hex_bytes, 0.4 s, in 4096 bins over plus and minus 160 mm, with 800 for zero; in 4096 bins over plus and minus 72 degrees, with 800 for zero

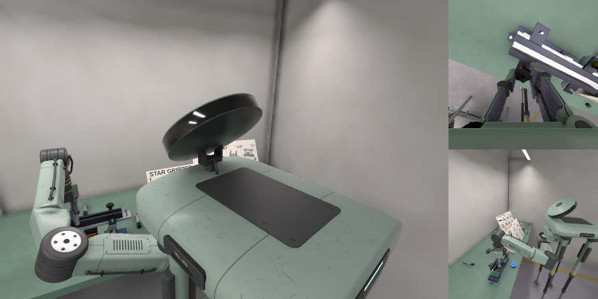R -550 554 740, 0 100 0, 61 0 79, 26. Base. Camera 1580, 1 33 94, 100 -3 0

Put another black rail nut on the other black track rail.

803809800800800800B03800800800
